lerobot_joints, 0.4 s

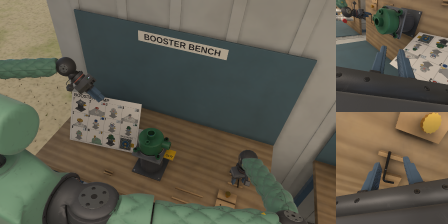R joints 76 75 -106 92 -96 58 -12, 672 -653 793, 4 0 -100, -51 86 -2, 46. L joints 84 58 -84 124 109 -50 -125, 635 91 1154, 1 -73 -69, 6 69 -73, 24. Torso joints 760. Base. Camera -151 -510 1997, 68 22 -70, 34 -94 4
{"right_j1.pos": 75.8, "right_j2.pos": 75.2, "right_j3.pos": -106.1, "right_j4.pos": 92.0, "right_j5.pos": -96.1, "right_j6.pos": 57.9, "right_j7.pos": -11.6, "right_grip.pos": 42, "left_j1.pos": 84.1, "left_j2.pos": 58.4, "left_j3.pos": -84.1, "left_j4.pos": 124.4, "left_j5.pos": 109.4, "left_j6.pos": -50.1, "left_j7.pos": -124.8, "left_grip.pos": 21, "t1.pos": 760.3, "forward.pos": 0.0, "left.pos": 0.0, "turn_left.pos": 0.0}

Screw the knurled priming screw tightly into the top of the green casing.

{"right_j1.pos": 77.4, "right_j2.pos": 77.8, "right_j3.pos": -107.3, "right_j4.pos": 97.1, "right_j5.pos": -97.7, "right_j6.pos": 59.7, "right_j7.pos": -58.5, "right_grip.pos": 42, "left_j1.pos": 84.0, "left_j2.pos": 58.3, "left_j3.pos": -84.2, "left_j4.pos": 124.3, "left_j5.pos": 109.3, "left_j6.pos": -50.0, "left_j7.pos": -125.0, "left_grip.pos": 21, "t1.pos": 762.6, "forward.pos": 0.1, "left.pos": 0.0, "turn_left.pos": 0.0}
